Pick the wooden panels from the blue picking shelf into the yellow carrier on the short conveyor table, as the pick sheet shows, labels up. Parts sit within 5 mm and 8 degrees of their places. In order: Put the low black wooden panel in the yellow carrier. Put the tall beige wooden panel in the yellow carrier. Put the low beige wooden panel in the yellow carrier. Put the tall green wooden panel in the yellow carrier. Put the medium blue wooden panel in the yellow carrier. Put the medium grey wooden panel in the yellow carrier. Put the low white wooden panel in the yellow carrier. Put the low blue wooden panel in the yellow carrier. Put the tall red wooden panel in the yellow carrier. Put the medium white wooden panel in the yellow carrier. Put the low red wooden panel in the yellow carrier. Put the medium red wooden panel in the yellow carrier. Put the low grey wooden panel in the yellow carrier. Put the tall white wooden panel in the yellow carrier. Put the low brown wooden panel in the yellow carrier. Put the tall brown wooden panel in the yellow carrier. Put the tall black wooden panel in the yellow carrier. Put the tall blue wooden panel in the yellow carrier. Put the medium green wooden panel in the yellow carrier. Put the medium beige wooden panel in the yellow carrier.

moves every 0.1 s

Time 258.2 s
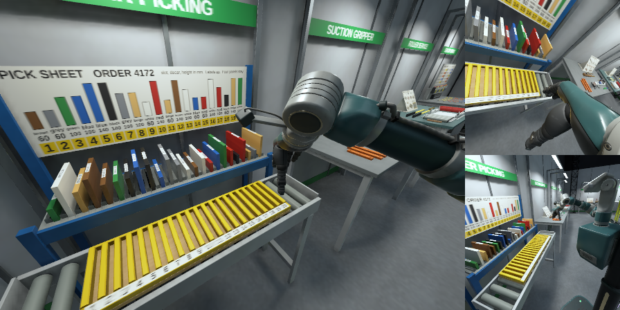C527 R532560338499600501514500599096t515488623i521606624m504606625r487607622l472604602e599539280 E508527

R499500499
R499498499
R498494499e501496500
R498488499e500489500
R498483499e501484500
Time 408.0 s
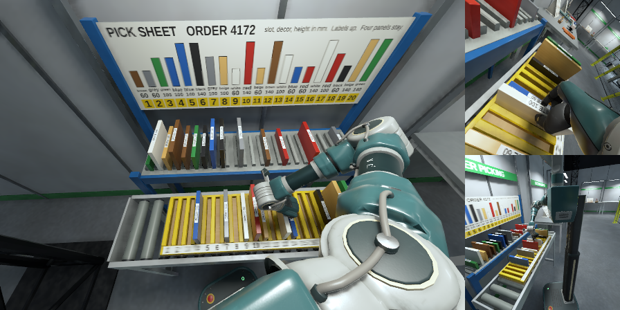C552 R554675313500600506600500504004t515534624i516560625m507545563r490542556l478542551e587574315 E474552

hold
R500499498
hold
hold
Rt503519493i504479492
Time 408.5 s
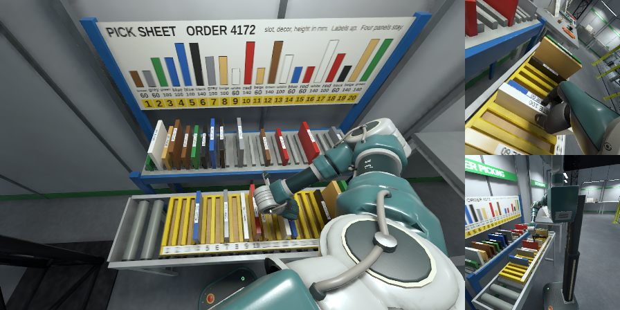C552 R554676312500600507600500504004t515534624i516560625m507545563r490542556l478542551e587575314 E474552

Rt499500500i500499500
Rt499499500i499501500
Rt498498500i498501500
Rt500499499i499502499
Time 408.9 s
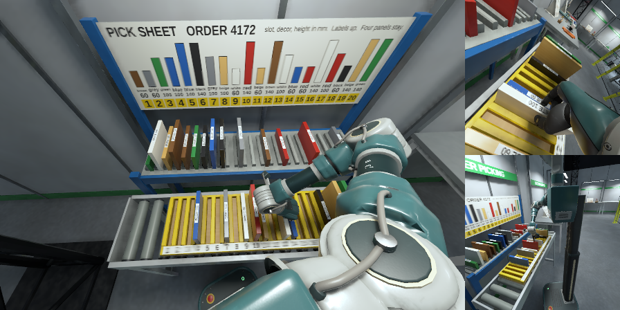C552 R554676312500600507600500504008t515531624i516562626m507545563r490542556l478542551e587575314 E474552

Rt500498499i499502499
Rt500495500i499506499m500498503r500500503l500499503
Ri500505500m500499504r500499504
Rt500497501i500503500m499499508r500497505l501498506
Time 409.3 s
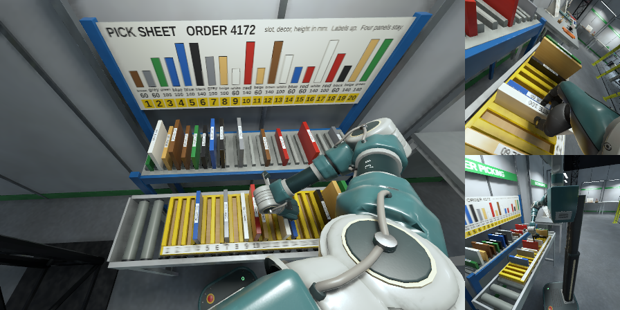C552 R554676312500600507600500504013t515527624i515567625m507544565r490542558l478541553e587575314 E474552

Rm499501505r500499506l500499504
Rm499500505l500500503
Rm500499504r500501503l500500502
R499491499r500500502
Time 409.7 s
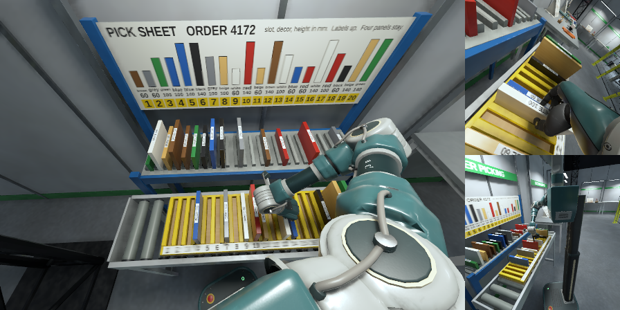C552 R554676312500600507600500504015t515526624i515568625m506543572r490541564l478540557e587575314 E474552

R500477499m500500502
R501466508501500500500m500501501l500500501
R502463523502500500500m500501501r500500501
R503466538503500500500
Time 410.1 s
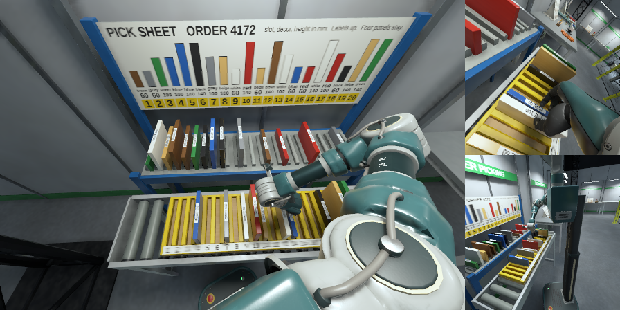C552 R555664316500600508600500504015t515526624i515568625m506543574r490540566l478540559e592568312 E474552

R504470548504500501500
R505473552504500501500l501499501
R505473552504500501500
R505474552504500500500
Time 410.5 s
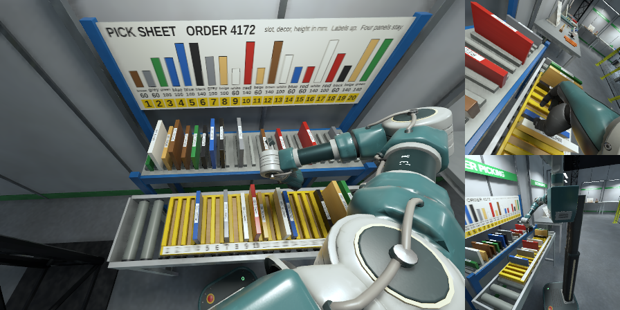C552 R557653337498599513600501505015t515526624i515568625m506543574r490540566l479539560e596562309 E474552

R505476553504500500500
R505481554503500500500e495492506
R505488556503500500500e489494511
R506494556e485496514
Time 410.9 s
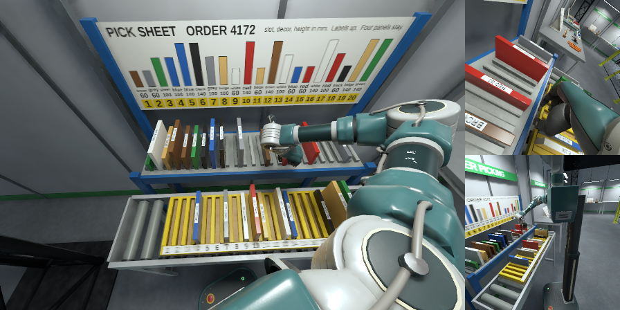C552 R559645359498599517600501504015t515526624i515568625m506543574r490540566l479539560e594558311 E474552

R505498555
R505500549
R504500541
R503502531
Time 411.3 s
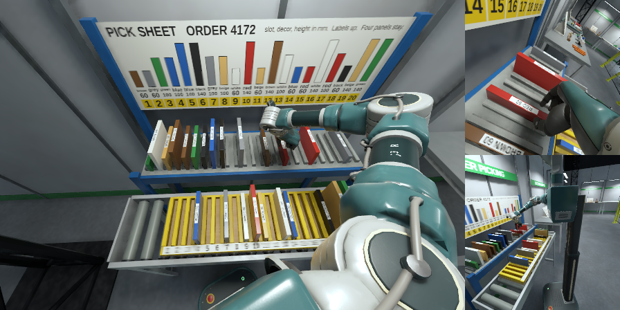C552 R561645380498598517600501504015t515526624i515568625m506543574r490540566l479539560e587559317 E474552

R502504523
R501508514
R500512505
R500514500
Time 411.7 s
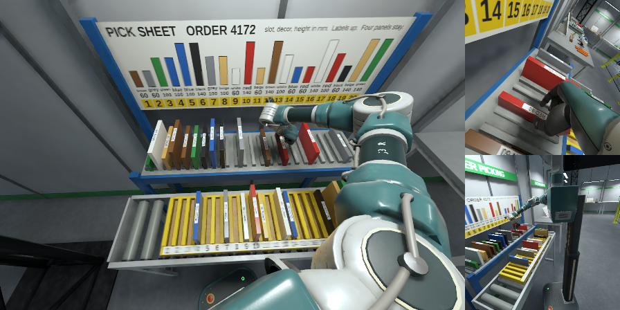C552 R562648387498598517600501504015t515526624i515568625m506543574r490540566l479539560e582561320 E474552

R500514498
R500512498
R499508498
R499504498
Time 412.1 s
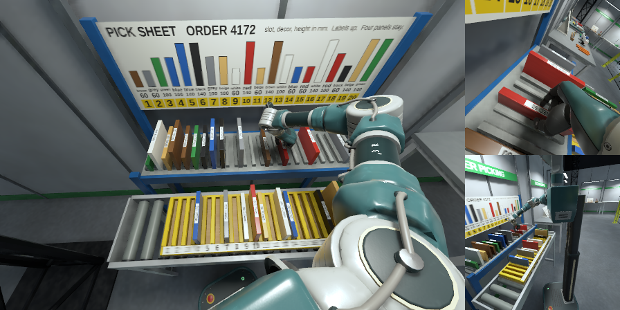C552 R562653387498598518600501504015t515526624i515568625m506543574r490540566l479539560e581563321 E474552

R499501499
hold
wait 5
R499498498
hold
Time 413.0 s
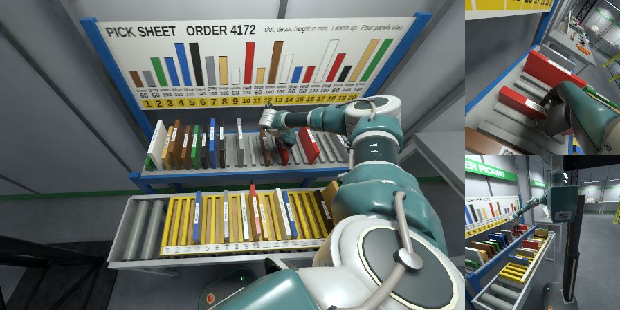C552 R562654387498598518600501504015t515526624i515568625m506543574r490540566l479539560e580564321 E474552

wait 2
Rt500503500i500498500
Rt500505500i500496500
Rt500505500i500496500
Rt500505500i500496500
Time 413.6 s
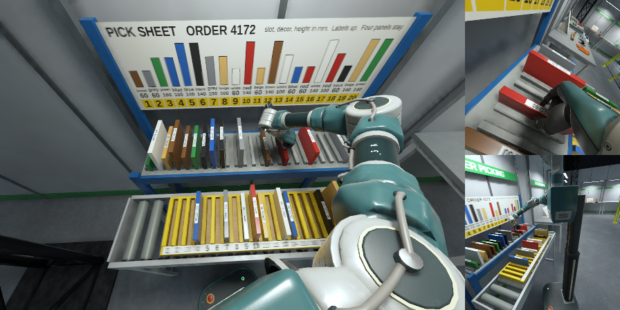C552 R562654387498598518600501504009t515530624i515565625m506543574r490540566l479539560e580563321 E474552

Rt500504500i500495500
Rt500504500i500495500
Rt500501500i500499500
Rt501515495i502486495m500500499r500500499l500500499
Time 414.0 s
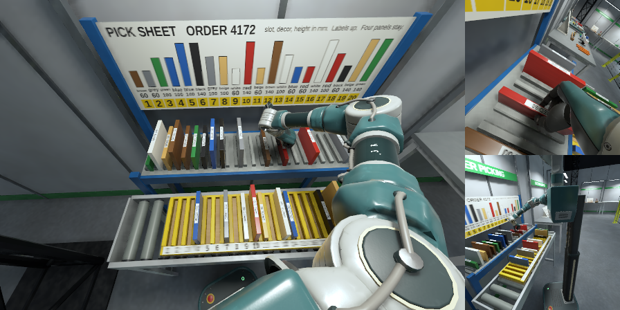C552 R562654387498598518600501504006t515532625i515563626m506544574r490540566l479539560e580563321 E474552

Rt503529487i505472487m500500497r500500497l500500497
Rt505538480i508463479l501500497
R500497499m500500497r500500497
R499487497i507462479m500500497r500500497l501501497
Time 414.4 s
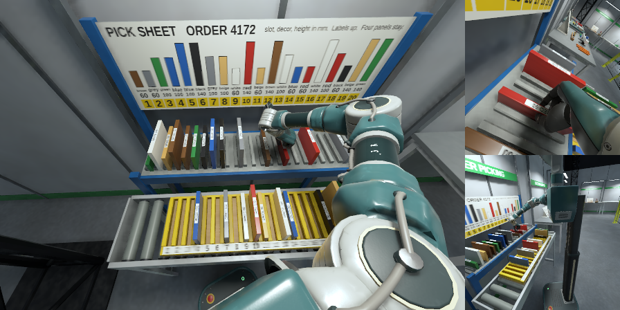C552 R562653387498598518600501504002t515535624i516561625m506544571r490540563l479539557e580563321 E474552

R499476493t505536481m500500497
R500472479m500500497r500500497
R502476465499500500500m500500497r500500497l500500498
R502486452
